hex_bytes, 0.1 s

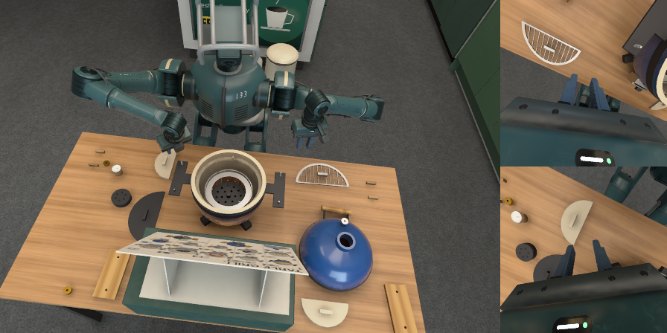R -230 945 703, -18 95 27, 85 1 53, 34. L 239 877 684, -1 100 -1, -99 -1 -16, 24. Base. Camera 1879, 5 83 56, 100 -5 0

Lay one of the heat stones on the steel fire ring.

85C79090477281399FB07800800800800800800C71800800800
